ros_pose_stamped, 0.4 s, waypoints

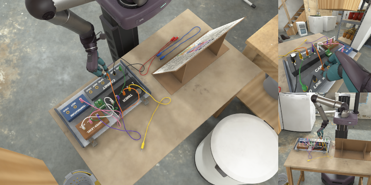R 133 -253 66, 50 26 -83, 52 -85 5, 0, tips 14 37 125, 16 58 127, 6 45 65, -10 43 57, -22 41 52. Base. Camera 698 -431 1149, -33 20 -92, 63 78 -5
pose: {position: {x: 0.1333, y: -0.2529, z: 0.0656}, orientation: {x: -0.919, y: -0.265, z: -0.286, w: 0.057}}
gripper: {position: 0.0000}
thumb: {thumb_x: 0.0136, thumb_y: 0.0365, thumb_z: 0.1247}
index: {index_x: 0.0156, index_y: 0.0583, index_z: 0.1268}
middle: {middle_x: 0.0064, middle_y: 0.0446, middle_z: 0.0646}
ring: {ring_x: -0.0103, ring_y: 0.0427, ring_z: 0.0573}
little: {little_x: -0.0216, little_y: 0.0410, little_z: 0.0521}
base: {forward: 0.0000, left: 0.0000, turn_left: 0.000}

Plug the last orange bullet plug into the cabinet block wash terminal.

pose: {position: {x: 0.1330, y: -0.2533, z: 0.0602}, orientation: {x: -0.921, y: -0.264, z: -0.281, w: 0.054}}
thumb: {thumb_x: 0.0145, thumb_y: 0.0454, thumb_z: 0.1223}
index: {index_x: 0.0169, index_y: 0.0492, index_z: 0.1244}
middle: {middle_x: 0.0064, middle_y: 0.0440, middle_z: 0.0675}
ring: {ring_x: -0.0103, ring_y: 0.0417, ring_z: 0.0588}
little: {little_x: -0.0207, little_y: 0.0410, little_z: 0.0542}
base: {forward: -0.0004, left: -0.0003, turn_left: 0.000}
